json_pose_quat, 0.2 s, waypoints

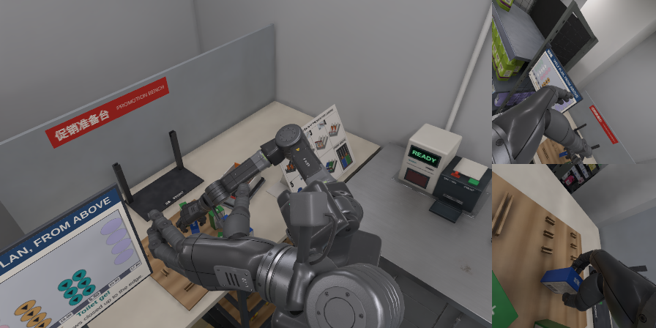R 539 -253 959, 23 -25 -94, 74 68 0, 46, tips 15 16 124, 24 77 125, 6 78 126, -10 40 66, -21 39 59. L 140 182 1668, 64 -75 -18, -74 -66 11, 96, tips 15 12 123, 21 -106 124, 4 -106 125, -13 -107 122, -28 -104 102. Base. Camera -58 431 1999, 35 -68 -65, -91 -41 -6
{"right": {"position": [0.539, -0.253, 0.959], "rotation": [0.158, 0.397, 0.902, -0.068], "gripper": 0.046, "thumb": [0.015, 0.016, 0.124], "index": [0.024, 0.077, 0.125], "middle": [0.006, 0.078, 0.126], "ring": [-0.010, 0.040, 0.066], "little": [-0.021, 0.039, 0.059]}, "left": {"position": [0.140, 0.182, 1.668], "rotation": [0.299, 0.714, -0.284, 0.566], "gripper": 0.096, "thumb": [0.015, 0.012, 0.123], "index": [0.021, -0.106, 0.124], "middle": [0.004, -0.106, 0.125], "ring": [-0.013, -0.107, 0.122], "little": [-0.028, -0.104, 0.102]}, "base": [0.000, 0.000, 0.000]}

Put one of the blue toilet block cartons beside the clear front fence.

{"right": {"gripper": 0.036, "thumb": [0.015, 0.021, 0.124], "index": [0.024, 0.072, 0.125], "middle": [0.006, 0.073, 0.126]}, "left": {"position": [0.140, 0.181, 1.668]}}
